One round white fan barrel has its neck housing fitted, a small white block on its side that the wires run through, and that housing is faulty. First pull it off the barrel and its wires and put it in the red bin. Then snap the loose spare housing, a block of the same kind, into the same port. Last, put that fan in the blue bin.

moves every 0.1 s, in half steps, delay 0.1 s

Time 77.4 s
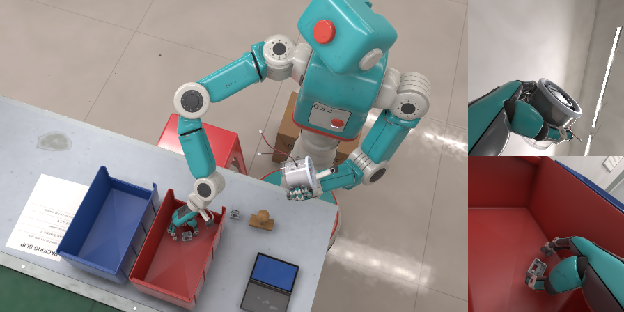C563 R477794346511591460401505484036t510508582i516554583m504554583r494526543l486526539e481731408 L537718352465409524502525597059t509504582i514434582m503435584r492435581l481431567e590773386

R512412511
R512414511
R510422510
R507434510
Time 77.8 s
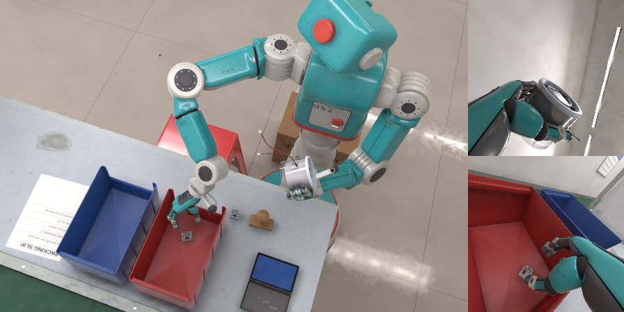C563 R479776348511591460401505484036t510508582i516554583m504554583r494526543l486526540e478723413 L537718352465409524502525597059t509504582i514434582m503435584r492434581l481431567e591773386

R507446507
R506458506
R504474504
hold
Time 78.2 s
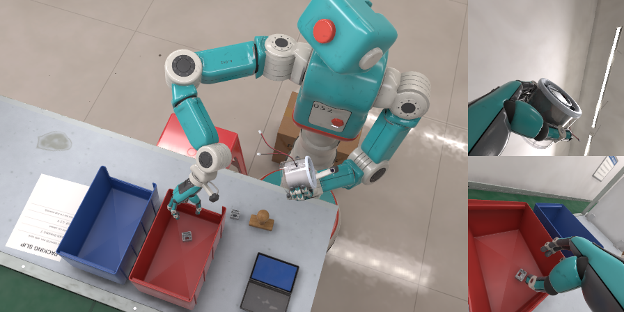C563 R479767349511591460401505484036t510508582i516554583m504554583r494526543l486526540e478721416 L537718352465409524502525597059t509504582i514433582m503435584r492434581l481431567e591773386

hold
hold
R517482508504506499500t500495500i500505500m500505500 Lt502459494i499521501
R534464519508514497500
